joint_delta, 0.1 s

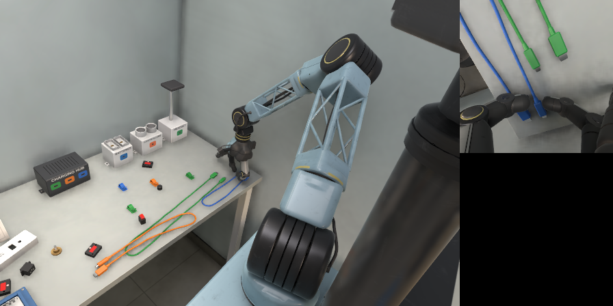R joints 78 58 40 102 126 -43 -160, 499 -502 17, 0 1 -100, 88 -47 0, 18, tips 0 -22 158, 30 125 157, 0 19 160, -30 125 157. Torso joints 536. Base. Camera -37 425 879, 43 -69 -58, -79 -60 12

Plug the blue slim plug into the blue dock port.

R497506495499493506505499t500500500i500500501m500500500r500500501 B500500500
